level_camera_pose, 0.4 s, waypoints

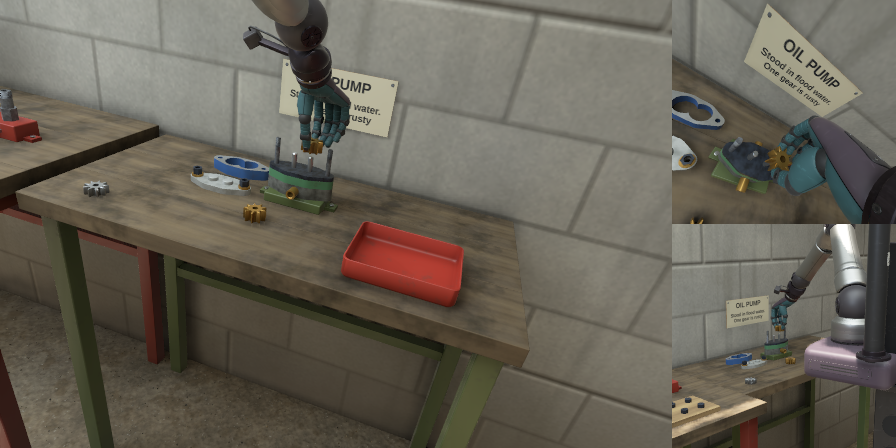R -10 255 793, 0 100 0, 42 0 91, 25, tips 15 27 124, 21 67 126, 4 67 126, -12 60 122, -27 62 109. Base. Camera 389, 7 47 88, 99 -14 0
R498564448500600500542500591025t500500500i500500500m500500500r500500500l500500500 B500500500

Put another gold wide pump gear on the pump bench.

R495561427500600500542500591011t501519494i500487496m500492497
